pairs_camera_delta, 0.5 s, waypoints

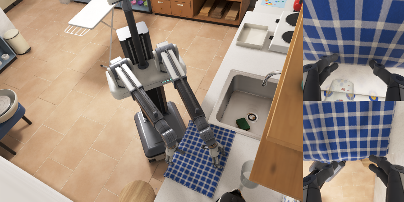R 134 335 1448, 17 60 78, -47 74 -47, 70, tips 0 -44 145, 12 43 147, -12 43 147. L 420 355 1432, 48 70 52, 48 -71 52, 70, tips 0 44 145, 12 -43 147, -12 -43 146. Camera 2336, -17 -60 -78

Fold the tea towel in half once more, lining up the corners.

R: position x=+0 y=+0 z=+0 grip=+1 thumb thumb_x=+0 thumb_y=+0 thumb_z=+0 index index_x=+0 index_y=+0 index_z=+0 middle middle_x=+0 middle_y=+0 middle_z=+0 | L: position x=-20 y=-7 z=+7 rotation rx=-0.9 ry=+1.1 rz=-0.9 grip=-1 thumb thumb_x=+0 thumb_y=+0 thumb_z=+0 index index_x=+0 index_y=-1 index_z=+0 middle middle_x=+0 middle_y=+0 middle_z=+0
